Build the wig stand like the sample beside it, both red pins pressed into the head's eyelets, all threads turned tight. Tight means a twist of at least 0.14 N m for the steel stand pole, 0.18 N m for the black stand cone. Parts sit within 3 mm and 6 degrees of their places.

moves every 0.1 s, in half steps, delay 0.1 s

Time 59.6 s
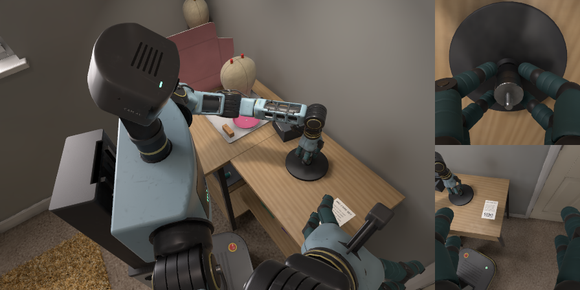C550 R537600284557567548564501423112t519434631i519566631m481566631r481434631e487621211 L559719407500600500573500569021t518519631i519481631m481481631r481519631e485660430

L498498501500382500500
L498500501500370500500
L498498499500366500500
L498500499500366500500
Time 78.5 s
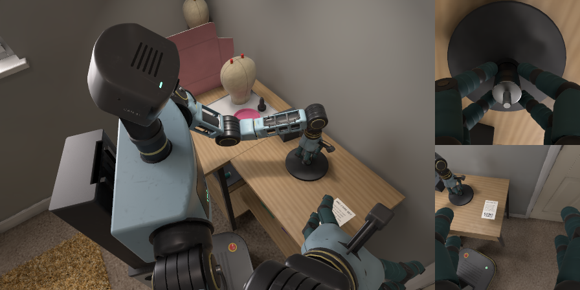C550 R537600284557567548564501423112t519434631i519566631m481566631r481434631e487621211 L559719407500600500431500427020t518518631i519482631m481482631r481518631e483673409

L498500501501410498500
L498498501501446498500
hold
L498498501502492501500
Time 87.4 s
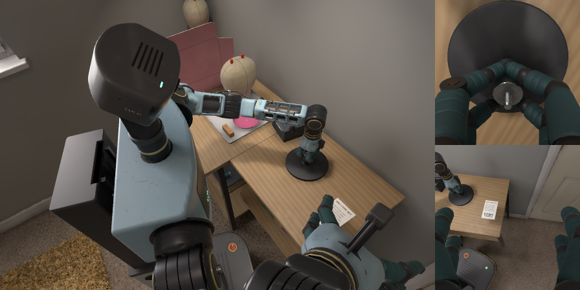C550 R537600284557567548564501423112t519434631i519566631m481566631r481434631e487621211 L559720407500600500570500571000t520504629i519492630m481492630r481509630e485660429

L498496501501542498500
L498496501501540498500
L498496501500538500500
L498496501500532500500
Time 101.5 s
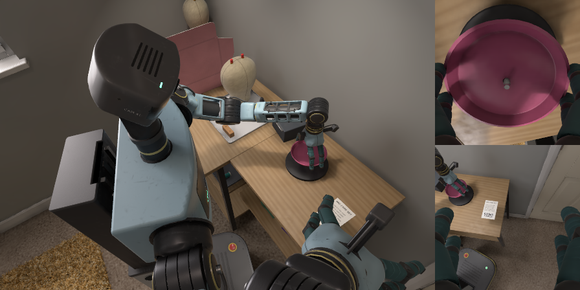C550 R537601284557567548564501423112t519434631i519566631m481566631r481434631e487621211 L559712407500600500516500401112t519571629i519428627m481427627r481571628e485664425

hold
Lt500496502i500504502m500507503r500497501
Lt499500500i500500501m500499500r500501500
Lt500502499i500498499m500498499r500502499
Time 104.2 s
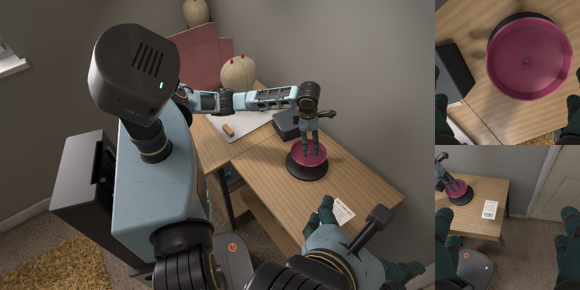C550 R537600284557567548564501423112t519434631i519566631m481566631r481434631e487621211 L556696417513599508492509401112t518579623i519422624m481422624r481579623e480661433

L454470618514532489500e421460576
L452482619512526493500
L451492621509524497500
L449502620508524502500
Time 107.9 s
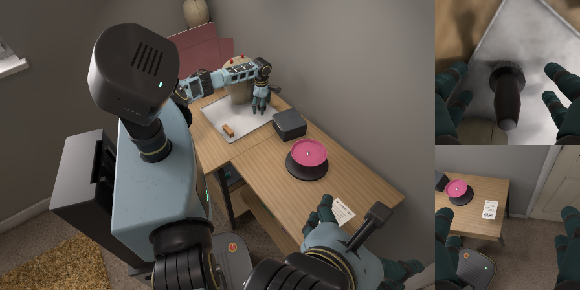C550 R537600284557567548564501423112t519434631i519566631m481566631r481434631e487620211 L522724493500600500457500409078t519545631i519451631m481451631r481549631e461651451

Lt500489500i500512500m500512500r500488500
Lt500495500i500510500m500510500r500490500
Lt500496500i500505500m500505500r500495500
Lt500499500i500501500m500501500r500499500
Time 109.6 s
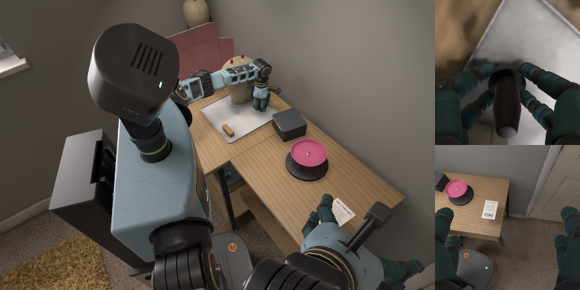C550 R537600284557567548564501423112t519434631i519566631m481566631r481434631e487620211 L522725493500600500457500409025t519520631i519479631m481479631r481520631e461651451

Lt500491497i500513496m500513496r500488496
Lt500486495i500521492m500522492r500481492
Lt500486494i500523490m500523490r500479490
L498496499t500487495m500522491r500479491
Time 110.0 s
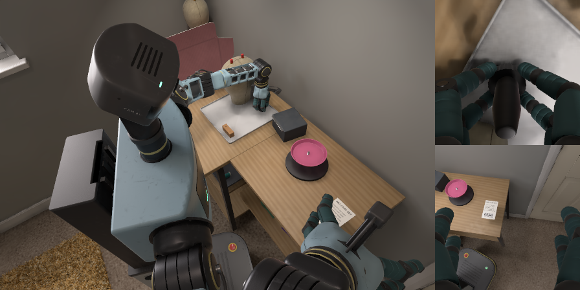C550 R537600284557567548564501423112t519434631i519566631m481566631r481434631e487620211 L522725493500600500457500409021t519518630i519481631m481481631r481518631e461651451

L498484499501500496500m500521491
L499470498504496493500
L502456494508488486500t499490497i500518493m500518493r500483493
L507446485511476476500t499492498i500514495m500514495r500487495e432472525
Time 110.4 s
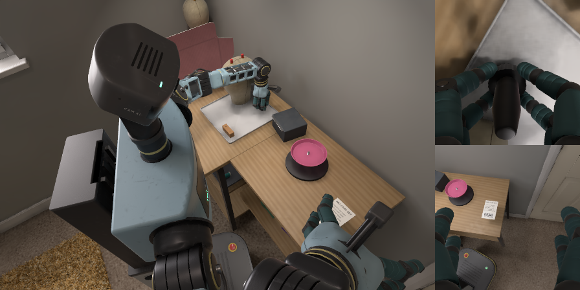C550 R537600284557567548564501423112t519434631i519566631m481566631r481434631e487620211 L522722493502600502459502409020t519517630i519481631m481481631r481518630e459651452

L516432474513466471500
L523422459512460466500t499490497i500517494m500516494r500484494
L532416441509454463500t500488496i500519493m500519493r500481493
L540416424505452462500t500487495i500521491m500521491r500479491
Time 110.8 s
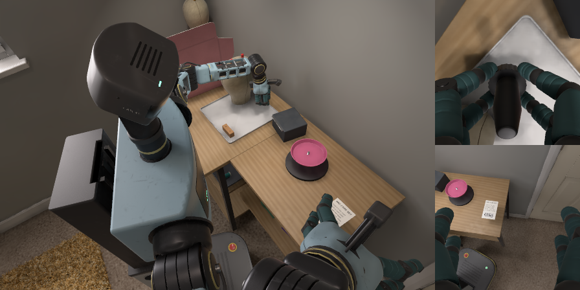C550 R537600284557567548564501423112t519434631i519566631m481566631r481434631e487621211 L526711489517598512479515404020t519518630i519481631m481481631r481518630e447645456

L542420408500450465500
L544430396495450469500
L542442387489450474500
L542456381486452477500
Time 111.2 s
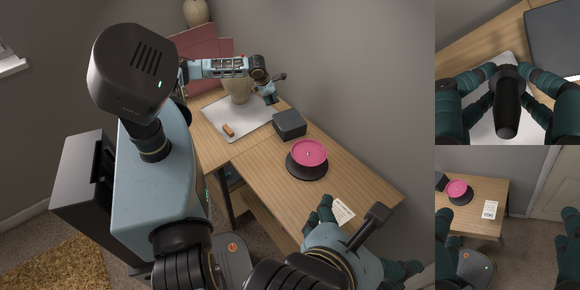C550 R537600284557567548564501423112t519434631i519566631m481566631r481434631e487620211 L533698473532593520511517402020t519517630i519482631m481482630r481518630e440639458

L541470377484452485500
L540480374480452490500
L540490372478452497500
L540498372474452503500
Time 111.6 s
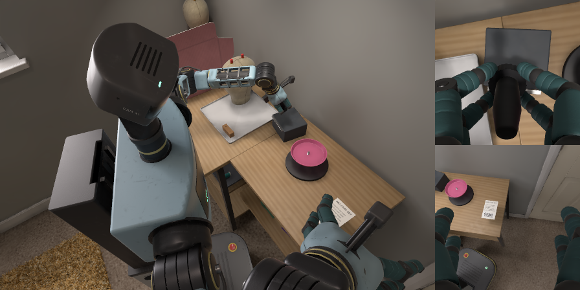C550 R537600284557567548564501423112t519434631i519566631m481566631r481434631e487620211 L541693453534592521540506408019t519517630i519482631m481482630r481518630e445648454

L543508371472452510500
L542512373471452514500e607556430
L542516373471452520500e611544423
L542516375472454523500e608532418
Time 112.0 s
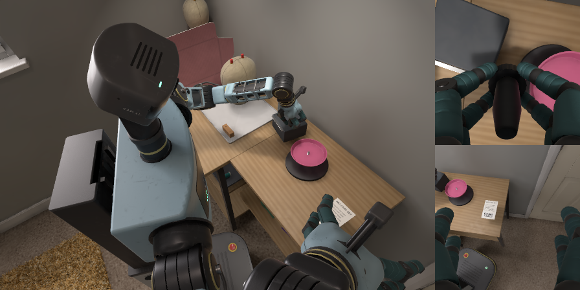C550 R537600284557567548564501423112t519434631i519566631m481566631r481434631e487620211 L548695431523596514564495424019t519517630i519482631m481482630r481518630e461660444

L540516380475460526500e604520412
L537516392479468527500e592508417
L526514412485482523500
L517510438489492516500
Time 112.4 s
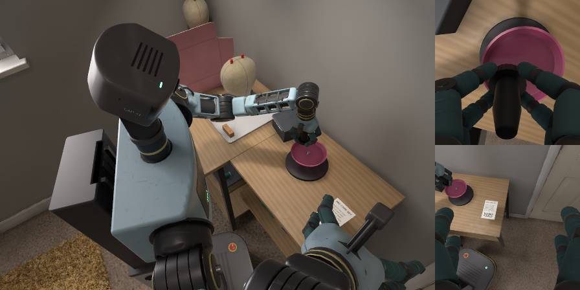C550 R537600284557567548564501423112t519434631i519566631m481566631r481434631e487620211 L555698411505600504581498441019t519517630i519482631m481482630r481518630e479665430

L508504467
L502502488
hold
L498500501
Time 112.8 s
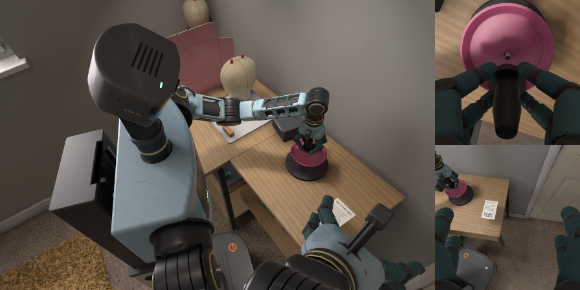C550 R537600284557567548564501423112t519434631i519566631m481566631r481434631e487621211 L557699404500600500582500443019t519517630i519482631m481482630r481518630e485664424

L498498501500500500500
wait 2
L505508510t499488496i501521491m501520491r501479491
L509516517i501521491m501520491r501479491
L511526520i501521491m501520491r501479491
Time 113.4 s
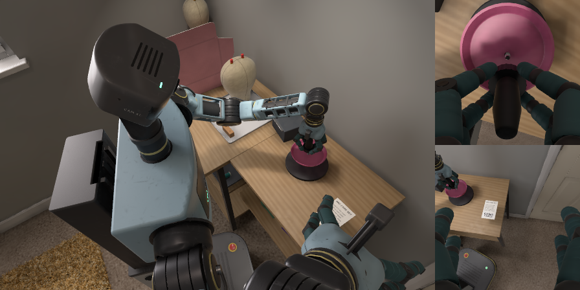C550 R537600284557567548564501423112t519434631i519566631m481566631r481434631e487621211 L557699405500600500582500443019t519517630i519482631m481482630r481518630e485664424

L507528517i501521490m501520491r501479491
L503522509t499493498i501514494m501514495r501486495
Li501514495m501514495r501486495
Li501514495m501514495r501486495
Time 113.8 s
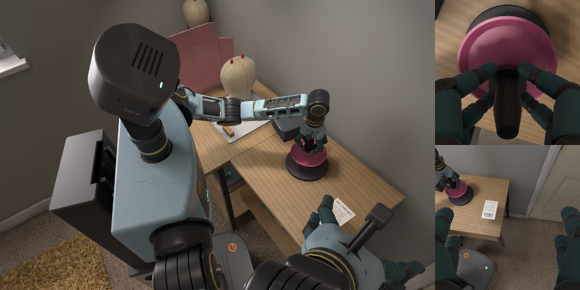C550 R537600284557567548564501423112t519434631i519566631m481566631r481434631e487621211 L559704407500600500582500443020t519518630i519482630m481482630r481518630e485664424

Li502514495m502514495r502485495
Li502514495m502514495r502485495
Li502514495m502514495r502485495
Lt499492497i502514495m502514495r502485494
Li502514495m502514495r502485494
L497498503i502514495m502514495r502485494
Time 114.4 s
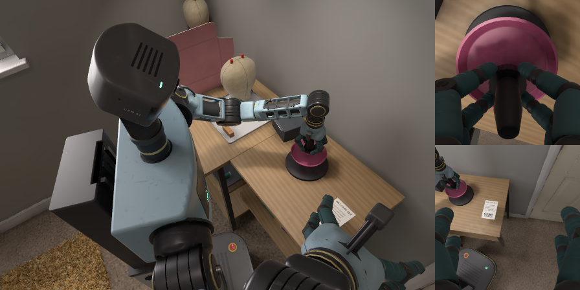C550 R537600284557567548564501423112t519434631i519566631m481566631r481434631e487621211 L559704407500600500582500443020t519518630i519482630m481482630r481519631e485664424

Li502514495m502514495r502485495
Li502514495m502514495r502485495
Li502514495m502514495r502485495
Li502514495m502514495r502485495
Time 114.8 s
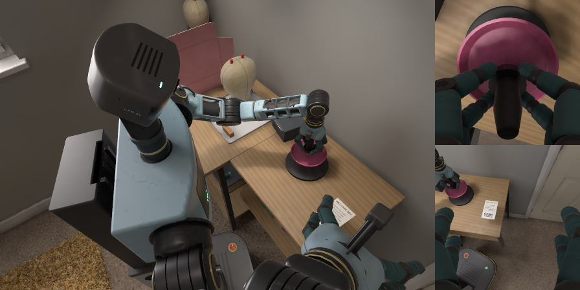C550 R537600284557567548564501423112t519434631i519566631m481566631r481434631e487621211 L559704408500600500582500443020t519518630i519482630m481482630r481519631e485664424

Li502514495m502514495r502485495
L500502500i502514495m502514495r502485495
L500504500i502514495m502514495r502485494
L501508498i502514495m502514495r502485494
L498508499i502514495m502514495r502485494
L498508499i502514495m502514495r502485495
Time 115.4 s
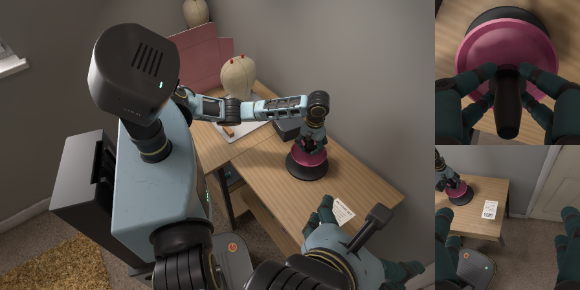C550 R537600284557567548564501423112t519434631i519566631m481566631r481434631e487621211 L559705408500600500582500443020t519518630i519482630m481482630r481518631e485665424

L498506501i502514495m502514495r502485495
L498506501i502514495m502514495r502485495
L498508501i502514495m502514495r502485494
L498510499i502514495m502514495r502485494
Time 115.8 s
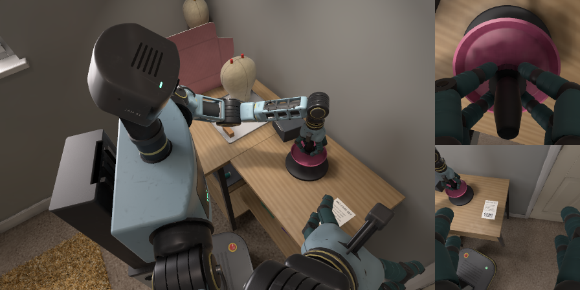C550 R537600284557567548564501423112t519434631i519566631m481566631r481434631e487621211 L559707408500600500582500443020t519518630i519482630m481482630r481519631e485665423

L498512499i502514495m502514495r502485494
L498510499i502514495m502514495r502485494
Lt499491497i502515494m502515494r502484494
L498500501t499490497i502518493m502518493r502482493
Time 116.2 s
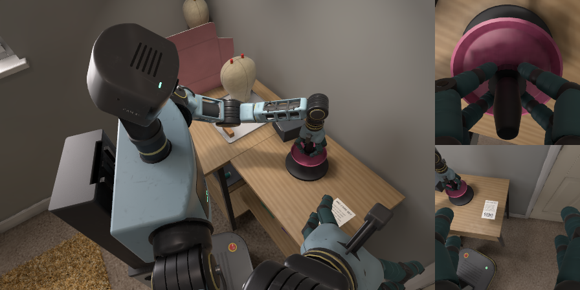C550 R536600284557567548564501423112t519434631i519566631m481566631r481434631e487621211 L559708407501600500582500443020t519518630i519482630m481481631r481518630e485665423

Lt499489496i502519492m502519492r502481492
Li502519492m502519492r502481492
Li502518492m502518492r502481492
Li502518492m502518492r502481492
Li502518493m502518493r502481492
Lt499493498i502513495m502513495r502486494
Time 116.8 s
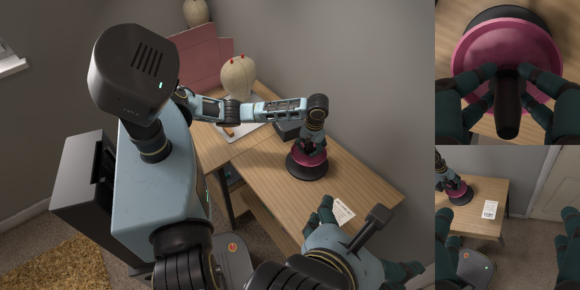C550 R537600284557567548564501423112t519434631i519566631m481566631r481434631e487621211 L559708407500600500582500443020t519518630i519482630m481482630r481518630e485665423

L498500499500510500500t499495499i502510497m502510497r502489496
L498500499500526500500t499496499i502508497m502508497r502491497
L498500499500552500500i502508498m502508498r502492497
L498500501500576500500i502508498m502508498r502492498
L498500501500598500500i502509497m502509497r502491497
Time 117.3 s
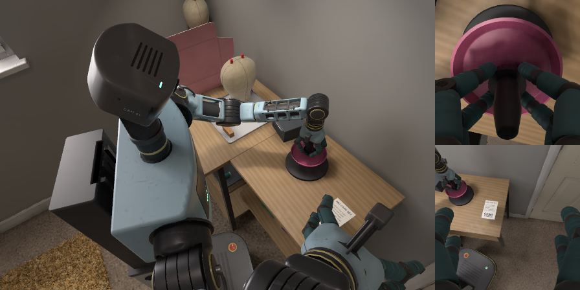C550 R537600284557567548564501423112t519434631i519566631m481566631r481434631e487621211 L559708407500600500574500433021t518519630i519481630m481481630r481518630e485665424

L498500501500616500500i502509497m502509497r502491497
L498500501500626500500t500496499i502508497m502508497r502492497
L498500501500630500500i502508498m502508498r502492498
L498500501500630500500i502508498m502508498r502492498e507474525
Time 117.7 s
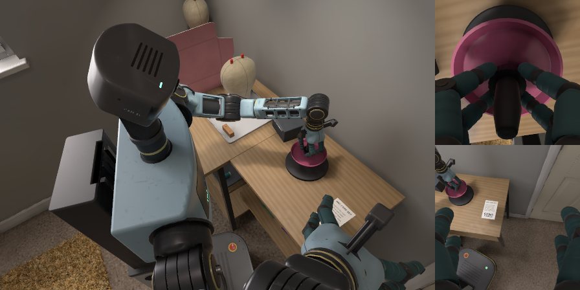C550 R537600284557567548564501423112t519434631i519566631m481566631r481434631e487621211 L559708407500600500519500402021t518519630i519481631m481481630r481519630e485662427

L498500501500630500500i502507498m502507498r502493498
L499500502500630500500i502508498m502507498r502493498
L499500502500630500500t499497499i502507498m502507498r502493498
L499500502500630500500i502507498m502507498r502493498
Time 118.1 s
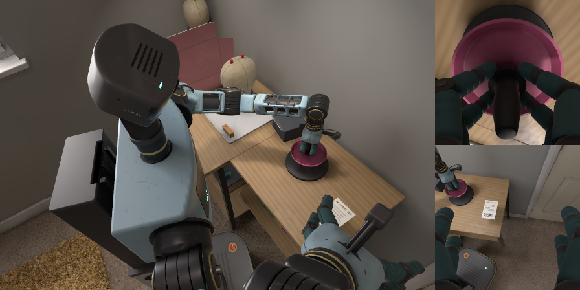C550 R537600284557567548564501423112t519434631i519566631m481566631r481434631e487621211 L559708407500600501446501416022t519519630i519481631m481480630r481519630e486658431

L498500501500630500500i502507498m502507498r502492498
L498500501500630500500i502507498m502507498r502493498
L498500501500630500500i502507498m502507498r502493498
L498500499499630502500i502507497m502507498r502493497
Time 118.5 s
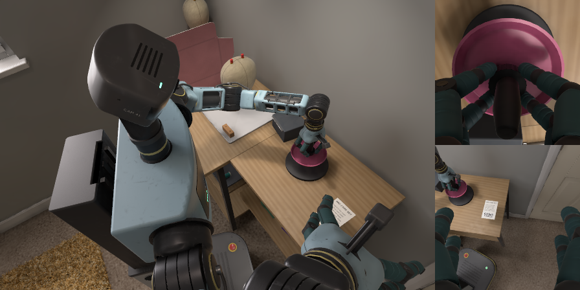C550 R537600284557567548564501423112t519434631i519566631m481566631r481434631e487621211 L559708407501600500403501477022t519519630i519481631m481481630r481519631e487655434

L499500502500630500500i502507497m502507498r502493497e509476511
L498500501500630500500i502507498m502507498r502493498
L498500501500630500500i502506498m502507498r502493498
L498500501500632500500i502506498m502507498r502493498
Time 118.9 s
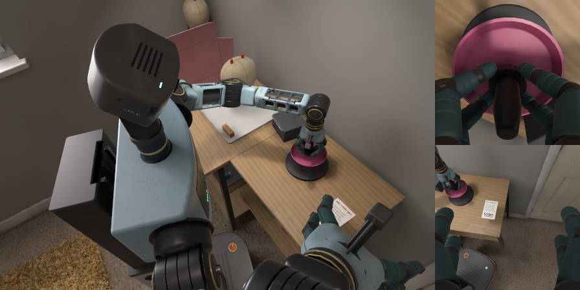C550 R537600284557567548564501423112t519434631i519566631m481566631r481434631e487621211 L559708407500600500414500552022t519519630i519481630m481481630r481519630e487651436

L500500500500632500500i502507498m502507498r502492498
L500500500500632500500i502507498m502507498r502493498
L498500499500630500500i502507498m502507498r502493498
L498500501500630500500i502506498m502507498r502492498
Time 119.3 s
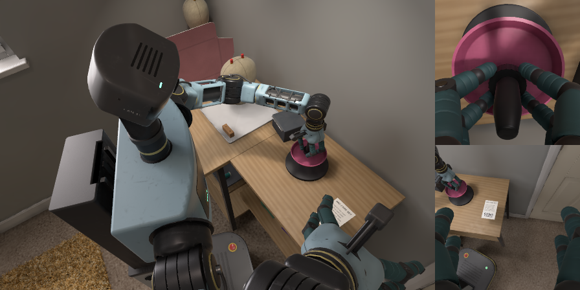C550 R537600284557567548564501423112t519434631i519566631m481566631r481434631e487621211 L559708407500600500475500597022t519519630i519481630m481481630r481519630e488648437

L498500499500630500500i502506498m502507498r502492498
L498500499500630500500i502506498m502507498r502493498
L498500499501630498500i502506498m502507498r502493497
L498500501500630500500i502506498m502507498r502493497e507480506
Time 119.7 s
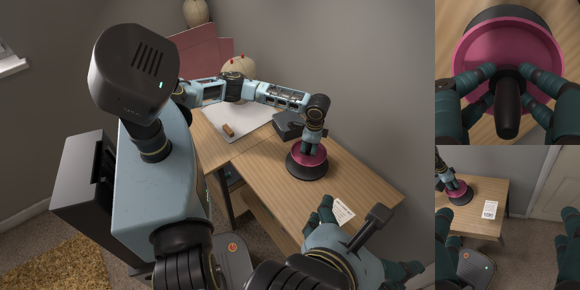C550 R537600284557567548564501423112t519434631i519566631m481566631r481434631e487621211 L559708407500600500549500587022t519519630i519481630m481481630r481519630e489646438

L498500501500628500500i502507498m502507498r502493498
L500500500500612500500i502506498m502507498r502492498
L498500499501588498500i502506498m502507498r502493498
L498500499501554498500i502506498m502507498r502493498
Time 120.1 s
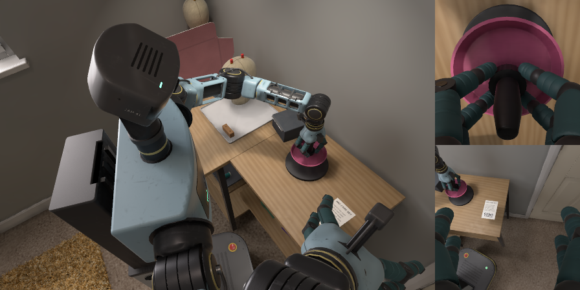C550 R537600284557567548564501423112t519434631i519566631m481566631r481434631e487621211 L559708408500600500595500531022t519519630i519481630m481481630r481519630e490643439

Li502507498m502507498r502493498
L498500499500508500500i502507498m502507498r502493498
Li502507498m502507498r502493498
Li502507498m502507498r502493498
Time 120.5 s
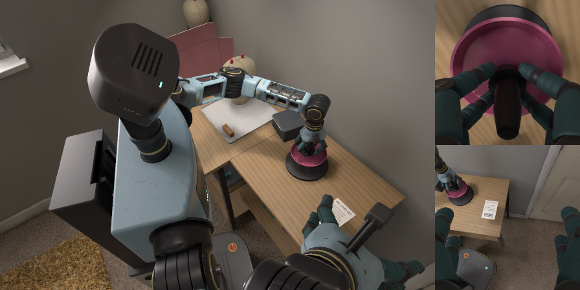C550 R537600284557567548564501423112t519434631i519566631m481566631r481434631e487621211 L559708407501600500600499507022t519519630i519481630m481481630r481519630e490643439

Lt500497500i502505499m502505499r501495499
Lt500499500i501502500m501502500r501498500
Lt500501500i500499500m500499500r500501500
L498500501500498500500t500503500i500497500m500497500r500503500
Lt500505500i500495500m500495500r500505500
L498500501500494500500t500507500i500493500m500494500r500507500
L500500500500492500500i500495500m500495500r500505500
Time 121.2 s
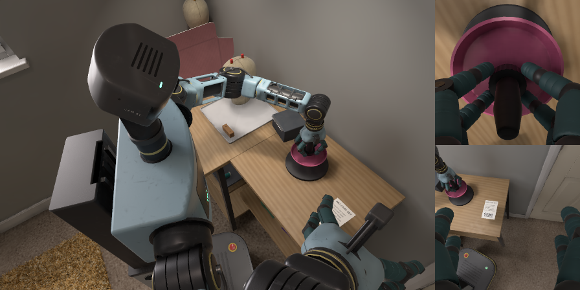C550 R537600284557567548564501423112t519434631i519566631m481566631r481434631e487621211 L559708407500600500600500508030t519523631i519477631m481477631r481523631e490643439

L498498499500482500500
L498498499500472500500
L498498501500448500500
L498498501500426500500
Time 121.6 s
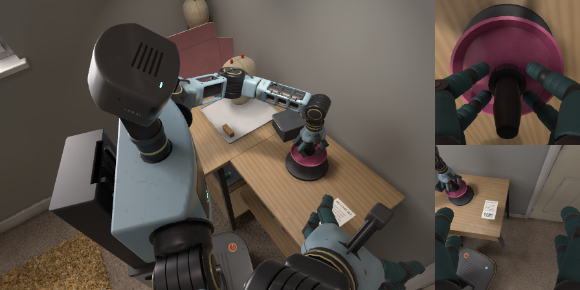C550 R537600284557567548564501423112t519434631i519566631m481566631r481434631e487621211 L559708407500600500598500520038t519527631i519473631m481473631r481527631e490643439

L498498501500400500500
L498498501500382500500
L498498499500372500500
L498498499500368500500
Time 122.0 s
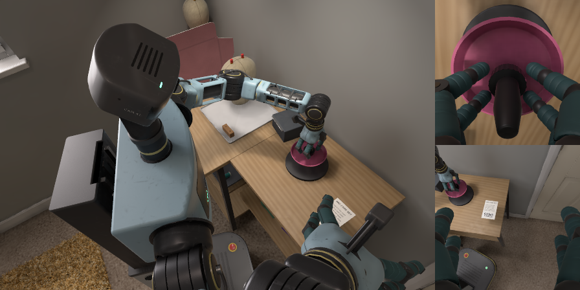C550 R537600284557567548564501423112t519434631i519566631m481566631r481434631e487621211 L559708407500600500570500571038t519527631i519473631m481473631r481527631e489645439

L499498502500368500500e500510494
L498500501500368500500
L499500502501368498500
L498500499501366498500
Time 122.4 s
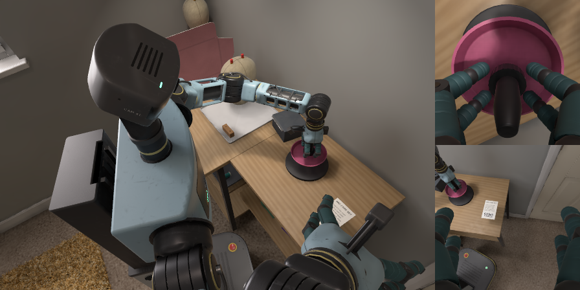C550 R537600284557567548564501423112t519434631i519566631m481566631r481434631e487621211 L559708408500600500500500600038t519527631i519473631m481473631r481527631e489647438

L498500499498366499500
L498498501498366499500
L498500501498368499500
L498498501500368500500e498512491
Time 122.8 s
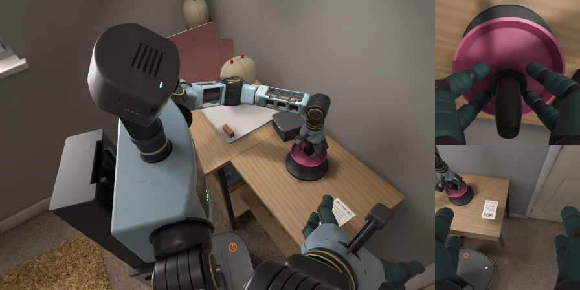C550 R537600284557567548564501423112t519434631i519566631m481566631r481434631e487621211 L559708407500600500429500570038t519527631i519473631m481473631r481527631e488650436

L498500501500368500500
L498498499500366500500
L498500499500366500500
L498498501500366500500
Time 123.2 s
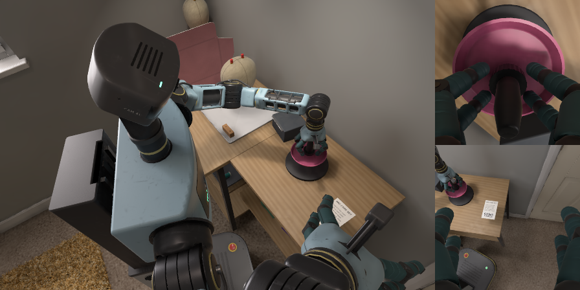C550 R537600284557567548564501423112t519434631i519566631m481566631r481434631e487621211 L559708407500600500400500499038t519527631i519473631m481473631r481527631e487653435

L498500501500368500500
L498500501500368500500
L498500501500368500500e498518487
L498498501500368500500
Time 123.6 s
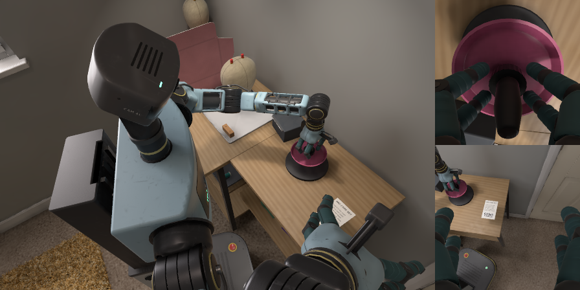C550 R537600284557567548564501423112t519434631i519566631m481566631r481434631e487621211 L559708408500600500430500429038t519527631i519473631m481473631r481527631e486656432

L498498499501368498500
L498498499501366498500
L496500499500366500500
L498500501500370500500
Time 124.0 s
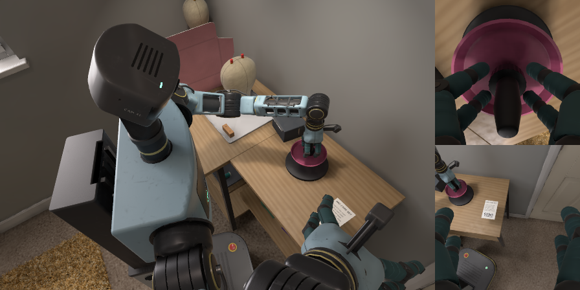C550 R537600284557567548564501423112t519434631i519566631m481566631r481434631e487620211 L559708407501600500501500400038t519527631i519473631m481473631r481527631e486660429

L498500501500388500500e500516479
L498500501500412500500
L498500499500446500500
hold
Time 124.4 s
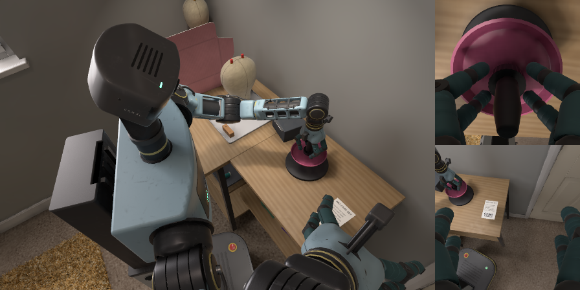C550 R537600284557567548564501423112t519434631i519566631m481566631r481434631e487621211 L559708407500600500560499420038t519527631i519473631m481473631r481527631e485663426

hold
L498498501500498500500
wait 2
Lt500496500i500504500m500504500r500496500
L498500501500502500500
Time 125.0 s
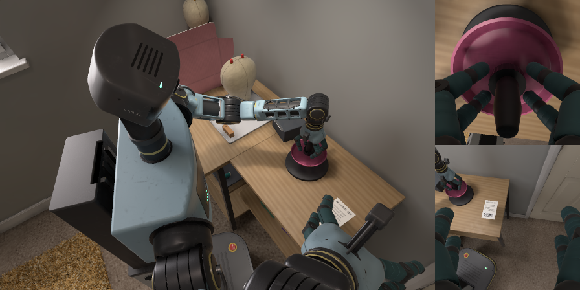C550 R537600284557567548564501423112t519434631i519566631m481566631r481434631e487621211 L559708407500600500566500424038t519527631i519473631m481473631r481527631e485664425

Lt500496500i500504500m500504500r500496500
L498500499500504500500t500496500i500504500m500504500r500496500
L498498499500506500500t500496500i500504500m500504500r500496500
L498498499500508500500t500496500i500504500m500504500r500496500
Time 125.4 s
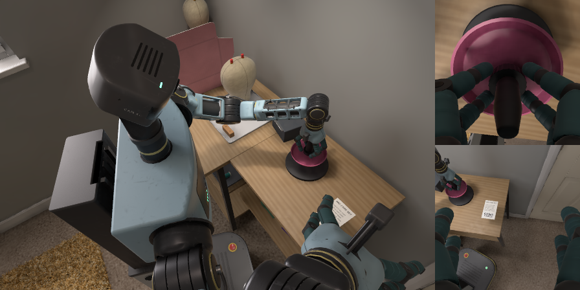C550 R537600284557567548564501423112t519434631i519566631m481566631r481434631e487621211 L559708407500600500565500424029t519523631i519477631m481477631r481523631e485664425

L498498501500516500500t500496500i500499500m500504500r500496500
L499498502501528498500t500501500i500501500m500500501r500501500
L499500502501552498500t500498500i500506499m500505499r500496499
L498500501500576500500t500497499i500508498m500507498r500494498
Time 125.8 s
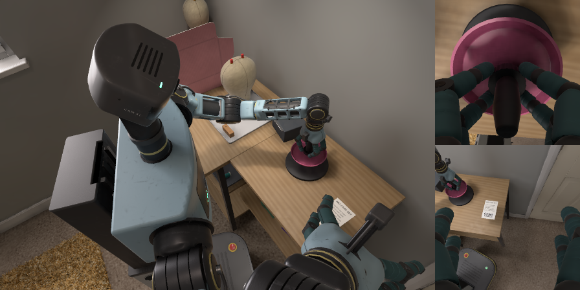C550 R537600284557567548564501423112t519434631i519566631m481566631r481434631e487621211 L559708407500600500558500418026t519520631i519478631m481480631r481520631e485663426

L498500501500600500500t500497499i500506499m500505498r500495499
L498500501500618500500r500495499
L499498502500628500500t500497499i500505498m500505498r500495498e505474525
L500498500500632500500i500506498m500506498r500494498
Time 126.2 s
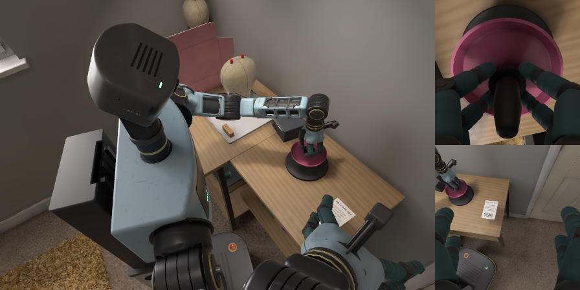C550 R537600284557567548564501423112t519434631i519566631m481566631r481434631e487621211 L559708407500600500509500400023t519519631i519480631m481481631r481519631e485661428

L499500502500632500500t499496499i500507498r500493498
L498498499500634500500i500506498
L498498499500634500500
L498498499500634500500
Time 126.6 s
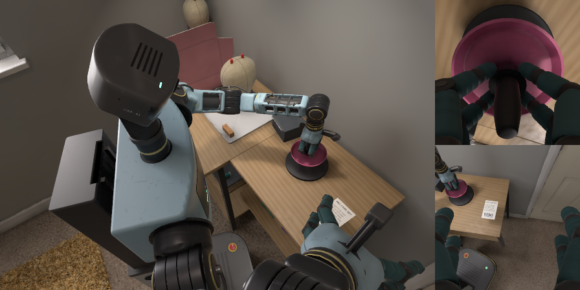C550 R537600284557567548564501423112t519434631i519566631m481566631r481434631e487621211 L559708408500600501436501423022t519519630i519481631m481481631r481519630e486657432

L499498502500632500500
L498498501500632500500
L498498499500634500500e509476513
L498500499500634500500
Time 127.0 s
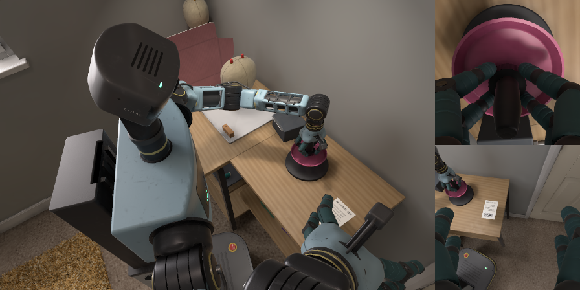C550 R537600284557567548564501423112t519434631i519566631m481566631r481434631e487621211 L559708408501600500400501491022t518519630i519480630m481481631r481519630e487654434

L498498499499634502500
L498498499500634500500
L498498499500634500500
L498498499500632500500
